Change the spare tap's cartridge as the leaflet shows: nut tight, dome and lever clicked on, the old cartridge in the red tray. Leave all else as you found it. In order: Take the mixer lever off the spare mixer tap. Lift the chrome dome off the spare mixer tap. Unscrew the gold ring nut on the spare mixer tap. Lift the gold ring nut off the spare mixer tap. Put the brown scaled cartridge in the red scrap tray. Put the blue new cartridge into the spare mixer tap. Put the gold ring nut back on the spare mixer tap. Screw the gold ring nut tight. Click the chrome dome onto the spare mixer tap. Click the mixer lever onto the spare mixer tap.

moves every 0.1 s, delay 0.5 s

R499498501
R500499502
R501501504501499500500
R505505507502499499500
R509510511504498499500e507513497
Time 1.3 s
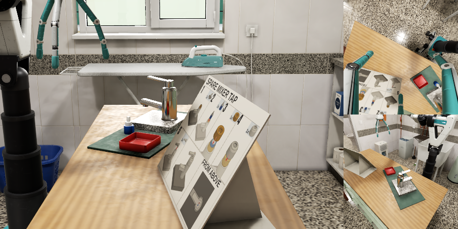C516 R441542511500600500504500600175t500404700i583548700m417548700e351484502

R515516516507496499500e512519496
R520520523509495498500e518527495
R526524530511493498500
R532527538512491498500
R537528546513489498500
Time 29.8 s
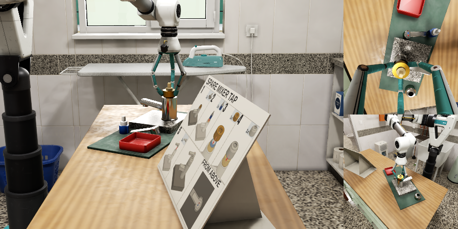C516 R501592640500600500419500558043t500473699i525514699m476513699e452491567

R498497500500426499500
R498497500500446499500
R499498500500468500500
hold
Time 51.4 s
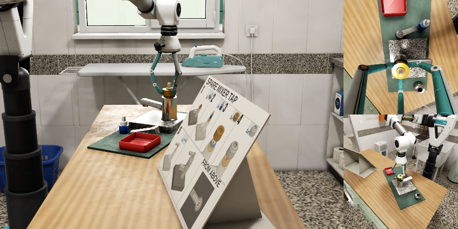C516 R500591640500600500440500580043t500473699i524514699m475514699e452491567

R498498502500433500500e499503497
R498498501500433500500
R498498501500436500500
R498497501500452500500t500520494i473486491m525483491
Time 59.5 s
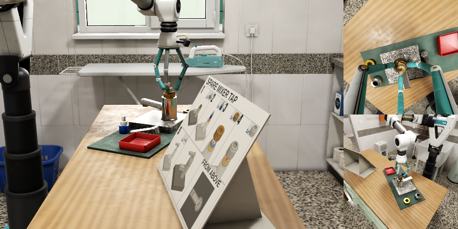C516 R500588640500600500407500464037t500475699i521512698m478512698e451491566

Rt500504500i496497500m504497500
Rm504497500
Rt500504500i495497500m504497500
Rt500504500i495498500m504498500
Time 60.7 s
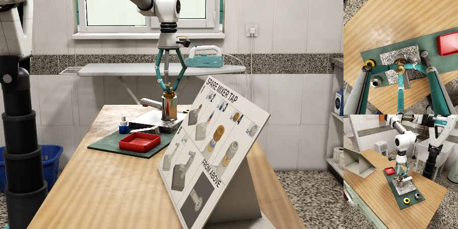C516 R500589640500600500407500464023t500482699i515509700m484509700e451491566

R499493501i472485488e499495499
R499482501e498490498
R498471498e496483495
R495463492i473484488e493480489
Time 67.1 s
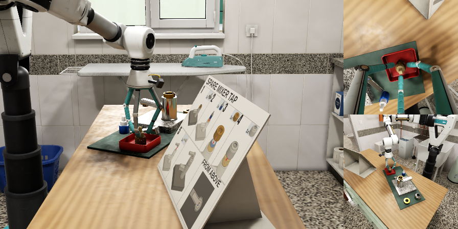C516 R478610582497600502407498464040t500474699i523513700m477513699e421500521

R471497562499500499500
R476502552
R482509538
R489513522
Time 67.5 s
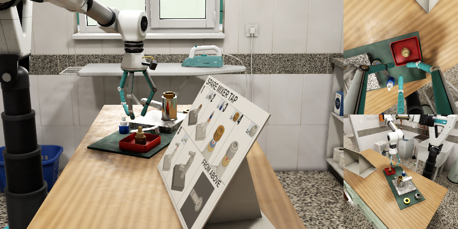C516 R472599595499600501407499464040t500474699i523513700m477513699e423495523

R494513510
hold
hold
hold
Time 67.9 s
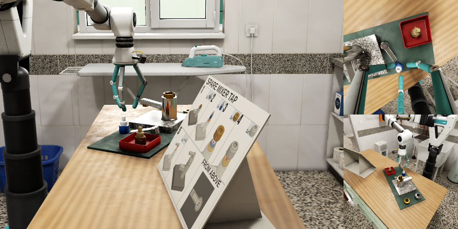C516 R463598613500600500407500464040t500474699i523513700m477513699e432494532

hold
hold
R497509503
R496519504
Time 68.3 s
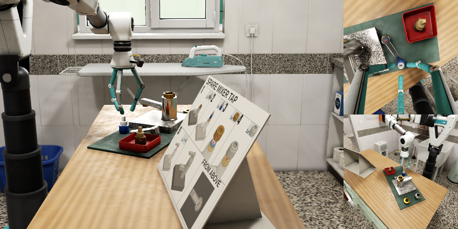C516 R462602617500600500407500464040t500474699i523513700m477513699e435497536

R496527504
R498527502
R498523501
R498517501500500499500
hold
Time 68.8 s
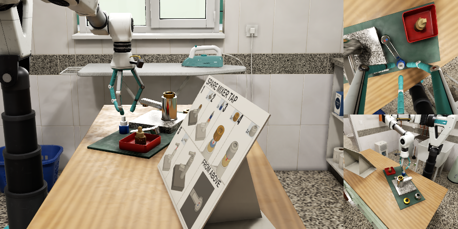C516 R461603617500600500407500464040t500474699i523513700m477513699e435498536

hold
R499501501
hold
hold
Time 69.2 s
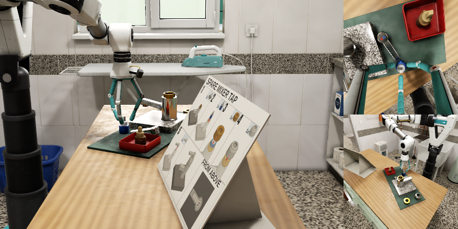C516 R461612617499600500407499464040t500474699i523513700m477513699e436503537

hold
Rt500502500i498498500m502499500
Rt500504500i496497500m504498500
Rt500504500i496497500m504498500
Rt500504500i495498500m504498500
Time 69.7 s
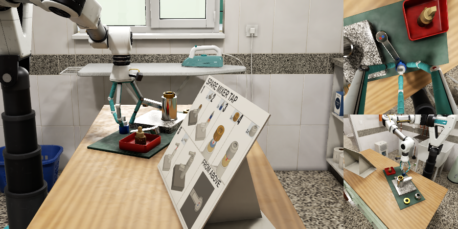C516 R461614617500600500407500464040t500474699i523513700m477513699e436505537

Rt500504500i495498500m504498500
Rt500504500i496498500m504498500
Rt500504500i496497500m504497500
Rt500504500i500499500m504497500
Rt500503499i495497498m504497498
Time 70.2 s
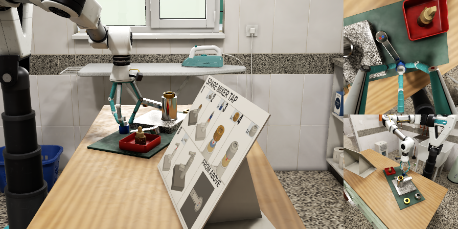C516 R461614617500600500407500464031t500478699i519510700m481511699e436505537

Rt500512496i482490493m516491494
Rt500516494i476487490m522487491
Rm521488491
R499497501i476486490
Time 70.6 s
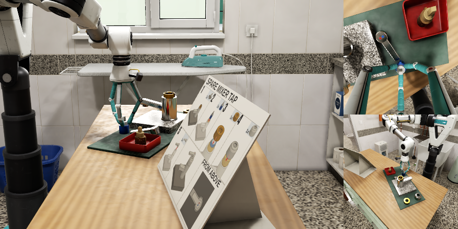C516 R461614617500600500407500464023t500482699i515509700m485509700e436505537

R500485501e498488497
R501471502m521489492
R506455505
R512446509500498500500
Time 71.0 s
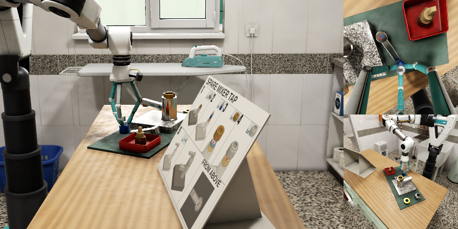C516 R461614617500600500407500464020t500484698i515509700m486508699e436505537

R524444516500496500500
R535446521500495500500
R542449526500494500500
R547451528499493500500e517474529
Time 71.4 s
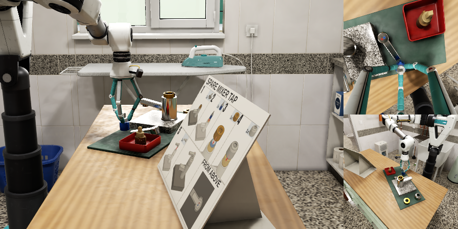C516 R461609617500600500407500464020t500484698i515509700m486508699e436502537

R550455530499493500500i476486489m521490491e519478534
R553461532500493500500e520482538
R554471533500493500500e521489542
R553481532500494500500
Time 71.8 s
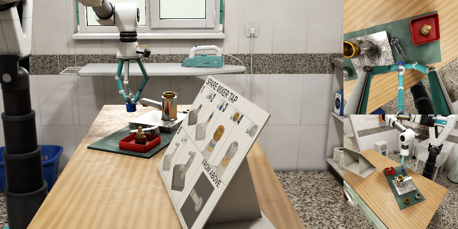C516 R469593622500600500408500461020t500484698i515509700m486508699e437493539

R546493528500495500500
R536503521500496499500
R522510514
R511512507
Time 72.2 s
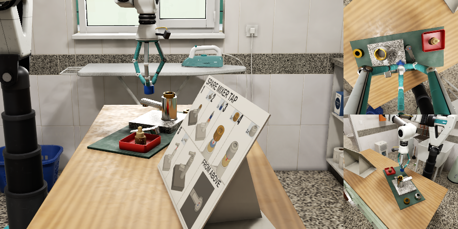C516 R484580631500600500411500454019t500484698i514508699m487509699e443486550

R503509503
hold
hold
hold
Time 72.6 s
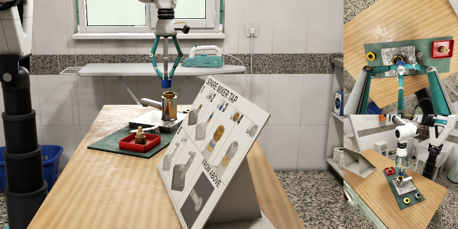C516 R499577639499600500414499449019t500484698i514508699m487509699e449485563

hold
R499506501499500501500
R498512502498500502500i477488490m521490492
R498517502
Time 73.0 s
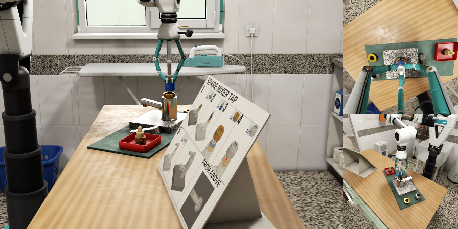C516 R501580640500600500414500449019t500484698i514508699m487509699e451488565

R499518502498500502500e504510508
R499517501e503508506
R499516501
R499512501
hold
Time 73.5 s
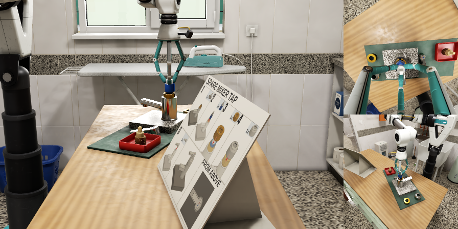C516 R500582640500600499414499449019t500484698i514508699m487509699e451489566

hold
Rt500516494i474486488m524488490
Rt500519493i471485487m527486488
Rt500521492i468483485m530484486
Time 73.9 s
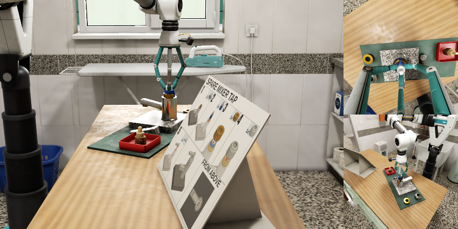C516 R500588640498600498414497449019t500484698i514508699m487509699e452491568

Rt500516495i476487490m523488491
Rt500505498i492495497m508496497
Rt500499500i501500500m499500500
Rt500498500i501501500m499501500
R498502501t500498500i502501500m498501500
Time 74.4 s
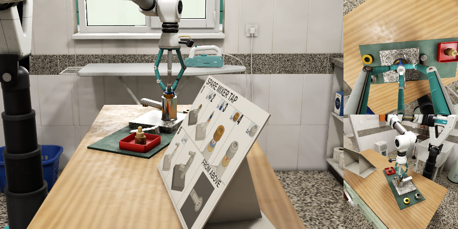C516 R500589640498600498414497449019t500485698i514508699m487509699e452492568

Rt500498500i502501500
Rt500495500i505503500m494503501
Rt500488501i510506501m486507502
Rt500485501i512507500m483509501
Rt500489501i509505500m490505501
Rm497501500
hold
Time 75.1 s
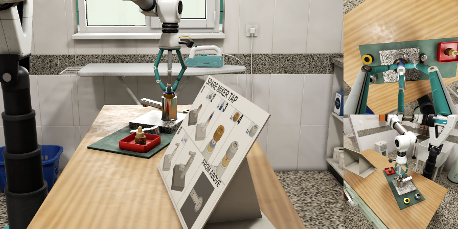C516 R500589640498600498414497449025t500481698i517510699m486510697e452492568

R499496502
R499484502
R500470503
R505458511500501500500
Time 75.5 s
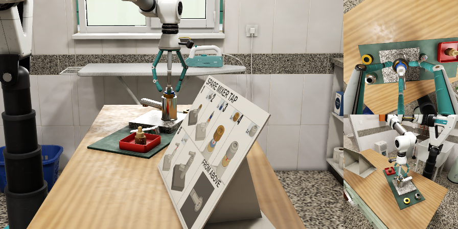C516 R500590640498600498414497449057t500466699i530517699m469518700e452492568

R511456521500503499500e503480519
R519470537500505499500e508488537
R526490548500506499500e512501552
R528513554501507499500e514516560
R529530553501507499500
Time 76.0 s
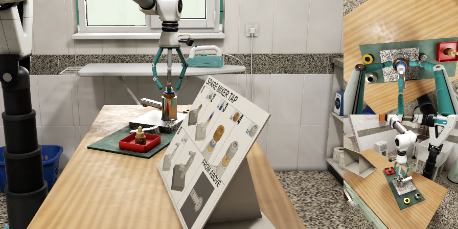C516 R500586640498600498414497449057t500465699i530518699m470517699e452491568

R526543548501507499500
R523550543501507498500
R521553539501507498500
R518551535501506498500e498540556
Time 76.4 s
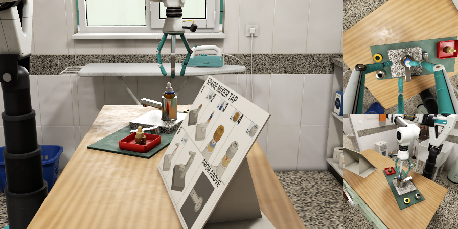C516 R505576649498600498412498452057t500465699i530518699m470517699e454486577

R514546528500505498500
R510540520
R505531512500502498500
R502523506
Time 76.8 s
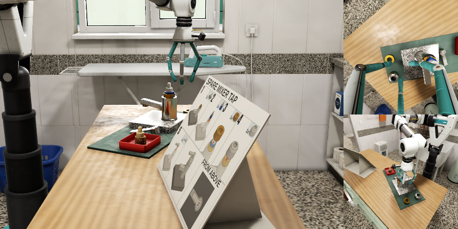C516 R514587664498600499409498459057t500465699i530518699m470517699e457496596

R500513502
R499506501
hold
hold
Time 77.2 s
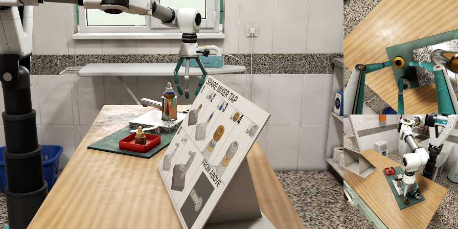C516 R519603674499600499406499465057t500465699i530518699m470517699e455507612

hold
hold
hold
hold
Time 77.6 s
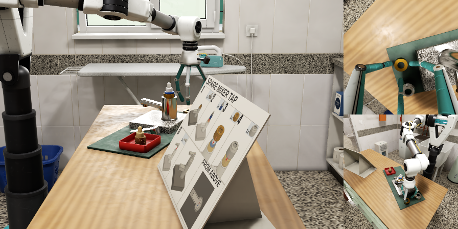C516 R520609675500600500406500465057t500465699i530518699m470517699e454512615

R498509500
R498519500
R498527500
R499528501
R498524501
R498517501
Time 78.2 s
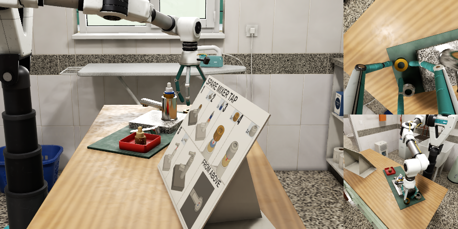C516 R520609675500600500406500465057t500465699i530518699m470517699e454512615

R498510500
R499504500
hold
hold
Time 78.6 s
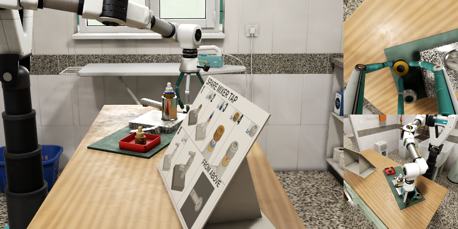C516 R520617675500600500406500465057t500465699i530518699m470517699e453516617

hold
hold
hold
hold
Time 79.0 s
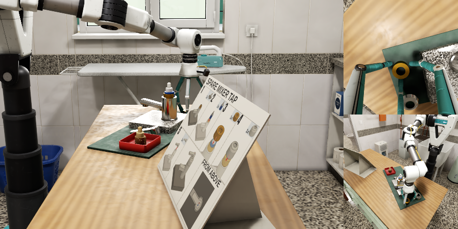C516 R520621675500600500406500465057t500465699i530518699m470517699e452520618

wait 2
R498499500t500505500i496498500m504498500
hold
Rt500505500i496498500m504498500
Rt500505500i496498500m504498500
Rt500505500i497498500m504498500
Rt500499500i496497500m499500500
Rt500507498i492495498m509494498
R498499501t500516495i482489494m519489494
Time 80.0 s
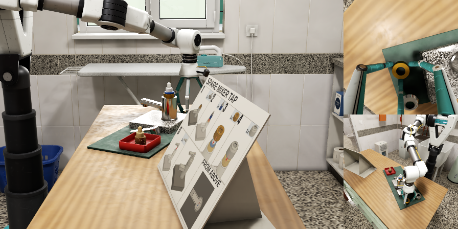C516 R520621675500600500406500465050t500469699i527516699m472516699e452520618

Rt500523493i475485491m528484490
hold
R498491501t500520494i475485491e501493500
R498477500m526484491e504483493
R497460498500499500500e507472483
R494446493500496500500e510464474
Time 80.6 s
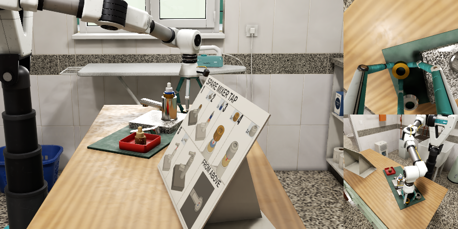C516 R520621675500600500406500465044t500473699i524514699m475515699e452520618

R490438486500491500500e510460463
R485434477500486500500e508455452
R481433471500481501500
R479433467500479501500
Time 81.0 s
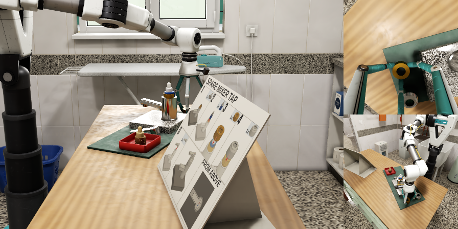C516 R520618675500600500406500465043t500473698i524514699m475515699e453518617

R477437463500477501500e497460446
R475442459500476501500e493461445
R472452454500476501500e489468441
R469464449500477501500e486476439
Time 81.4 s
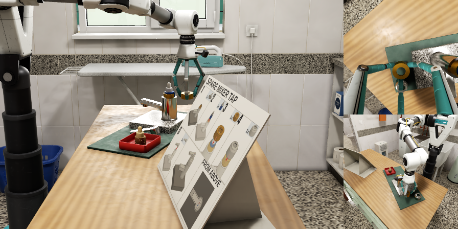C516 R517600670501600500410501456043t500474698i524514699m475515699e456506606

R469480450500480501500
R473494457499483501500
R480505469499488501500t500519495i474486490m526483490
R488511483
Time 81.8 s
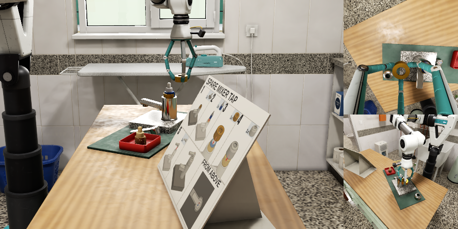C516 R511581658501600500423501436043t500474698i524514699m475515699e456492588

R494512494
hold
hold
hold
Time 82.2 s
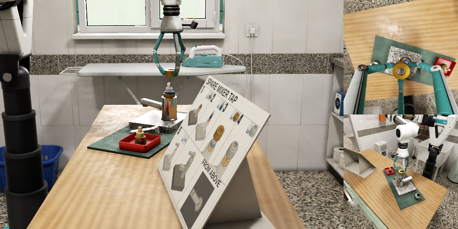C516 R502575643501600500439501421043t500474698i524514699m475515699e452486569

hold
R499510501i476484491m527485490
R500522501
R500532501e502517501
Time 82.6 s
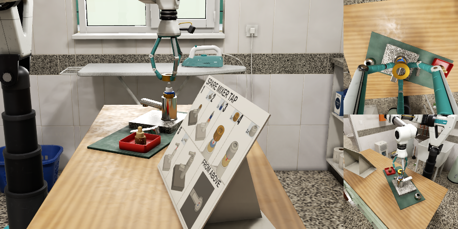C516 R500578640500600500442500419043t500473698i523515699m475514699e451488565

R500534501e502516502
R499529501
R499521501
R498512501500503499500
R498505501500509499500i474486490m526484490
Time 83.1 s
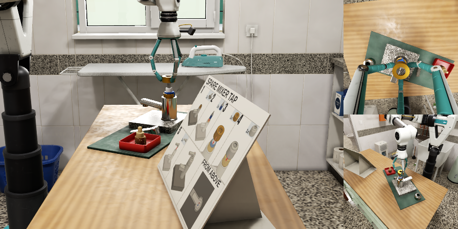C516 R500581640500600500442500419043t500473698i524514699m475515699e451489565

R498501501500528499500
R498501501500547500500e500500500
R499501501500564500500
R499501501500571500500
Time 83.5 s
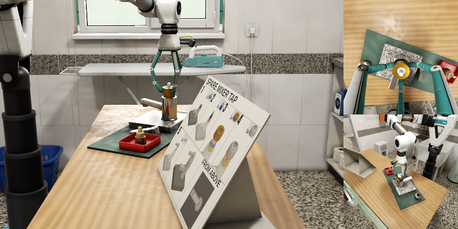C516 R501590640500600500442499419043t500473698i524514699m475515699e452494566

R498501501500575500500e500500500
R498501501500575500500i473486491m525483491
R498501501500576500500e500496501
R498501502500576500500
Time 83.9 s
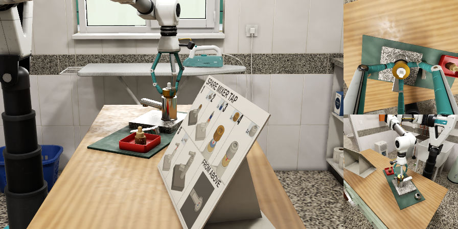C516 R501592640500600500426500433043t500473698i524514699m476515699e452494566

R499501502500576500500
R499501502500576500500e500498501
R499501502500576500500
R499501502500576500500
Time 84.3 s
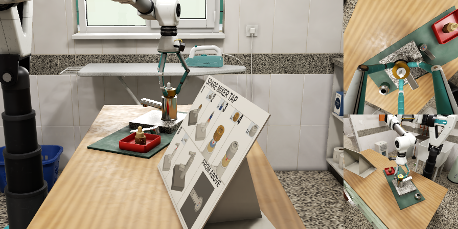C516 R501592640500600500400500503043t500473698i524514699m476515699e452494566

R499501502500576500500i473487491m524482491e500497501
R499501502500576500500
R499501502500576500500
R499501502500576500500e500496501
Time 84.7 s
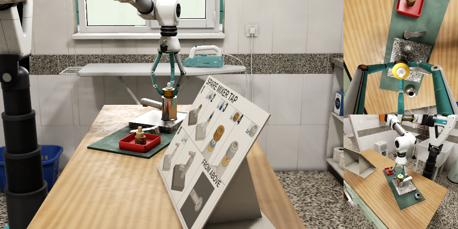C516 R500592640500600500433500574043t500473698i524514699m476515699e452493567

R500501502500576500500
R500501502500576500500
R500501502500576500500e500495502
R500501501500576500500
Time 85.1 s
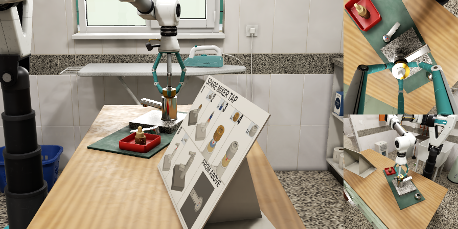C516 R500592640500600500507500600043t500473699i524514699m476514699e452492567

R500501501500576500500
R499501501500576500500e500496501
R499501501500576500500
R499501501500576500500e500494502
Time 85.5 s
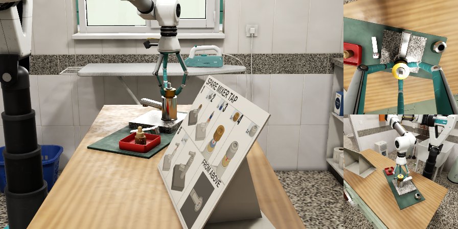C516 R500592640500600500577500564043t500473699i524514698m475514699e452490568

R499501501500576500500m526485491
R499501501500576500500e500494503
R499501501500576500500
R499501501500572500500
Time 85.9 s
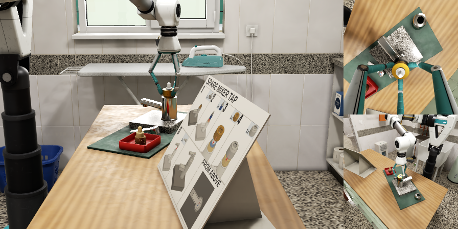C516 R500592640500600500599500489043t500473699i523514698m475513699e452489568

R499501501500554500500e500496502
hold
hold
hold
